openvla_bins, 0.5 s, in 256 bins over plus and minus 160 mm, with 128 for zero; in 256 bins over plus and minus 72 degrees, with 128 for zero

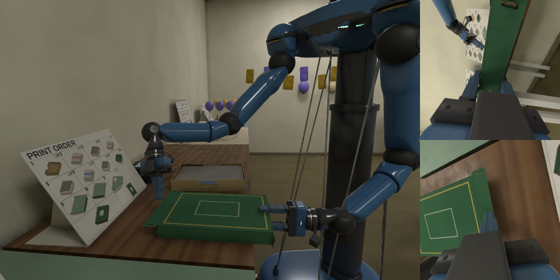R -168 185 770, 17 95 -27, -94 23 23, 0. L 165 238 723, -99 0 16, 3 98 19, 43. Base. Camera 395, -4 -98 -19

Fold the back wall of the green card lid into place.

126 133 124 127 126 127 0 128 128 128 128 128 128 96 128 128 128
